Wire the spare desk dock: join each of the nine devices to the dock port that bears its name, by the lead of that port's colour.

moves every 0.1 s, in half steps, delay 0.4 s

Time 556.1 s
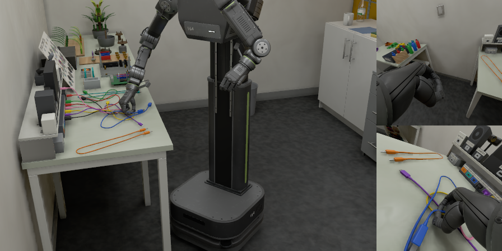C524 R426707738513598488432500427000t516533589i516544591m506538553r491536547l482535543e448637831 L531642640458587526553500585000t514464590i516455592m505463557r492465551l482466546e523549668

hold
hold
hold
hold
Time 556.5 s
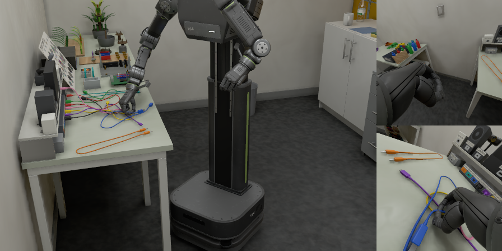C524 R426707738513598488432500427000t516533589i516544591m506538553r491536547l482535543e448637831 L531642640458587526553500585000t514464590i516455592m505463557r492465551l482466546e523549668

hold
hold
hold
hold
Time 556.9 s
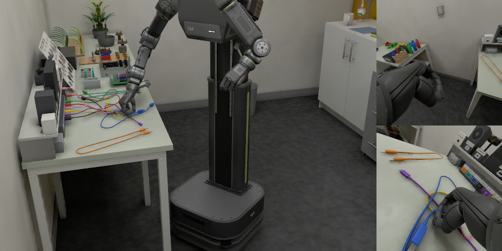C524 R426707738513598488432500427000t516533589i516544591m506538553r491536547l482535543e448637831 L531642640458587526553500585000t514464590i516455592m505463557r492465551l482466546e523549668

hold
R499484502495500496500
R497466503490500491500
R493446504484502483500
R493438502481506480500
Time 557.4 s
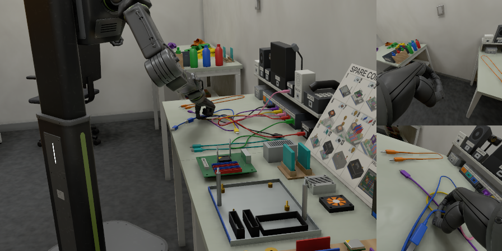C518 R506630677488598513575500566000t516533589i516544591m506538553r491536547l482535543e476560587 L412566785540587470440500420000t514464590i516455592m505463557r492465551l482466546e417473756

R500448512518524514500
R489470526509542506500
R479498533500548500500
R475520532493544495500
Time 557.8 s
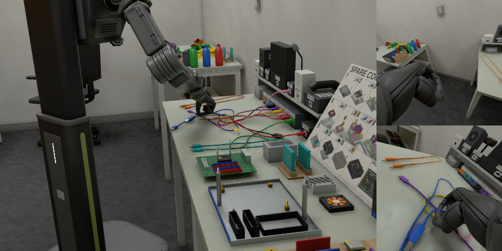C518 R507624677483596520575500566000t516533589i516544591m506538553r491536547l482535543e481554583 L412566785540587470440500420000t514464590i516455592m505463557r492465551l482466546e417473756

R477536526487534493500e423570562
R480544521483526493500e443556560
R487542514483514493500e467538546
R493536507487506495500
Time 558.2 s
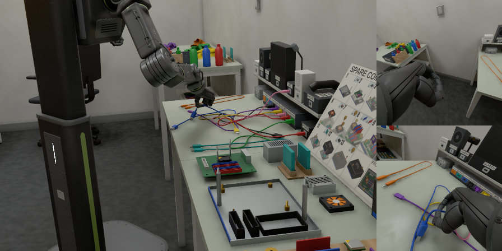C518 R506620681485594529588500547000t516533589i516544591m506538553r491536547l482535543e466565588 L412566785540587470440500420000t514464590i516455592m505463557r492465551l482466546e417473756

R498522502
hold
hold
hold
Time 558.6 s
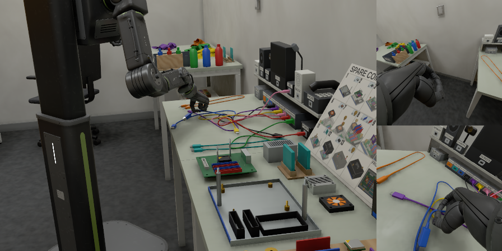C518 R503627684492597522594500534000t516533589i516544591m506538553r491536547l482535543e459573596 L412566785540587470440500420000t514464590i516455592m505463557r492465551l482466546e417473756

hold
hold
R500500498
hold
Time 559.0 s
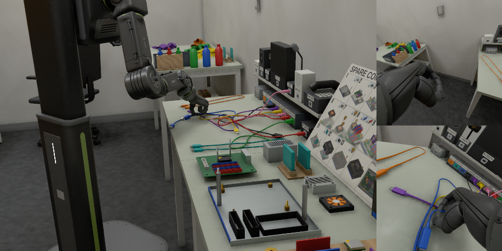C518 R503629684493598520594500534000t516533589i516544591m506538553r491536547l482535543e458573597 L412566785540587470440500420000t514464590i516455592m505463557r492465551l482466546e417473756

hold
hold
hold
hold
